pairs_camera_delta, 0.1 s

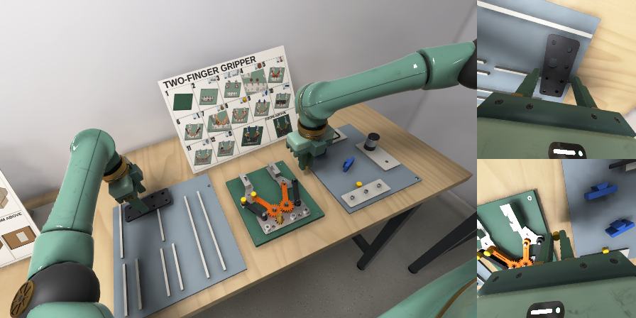R 192 14 653, 10 68 73, 92 -34 19, 14. L -273 112 645, 20 65 74, -39 -64 67, 64. Base. Camera 556, -10 -69 -72

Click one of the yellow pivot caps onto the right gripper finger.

R: position x=-45 y=+20 z=-20 rotation rx=-0.1 ry=-0.2 rz=+0.2 grip=-13 | L: position x=+0 y=+0 z=+0 | base forward=+0 left=+0 turn_left=+0.0
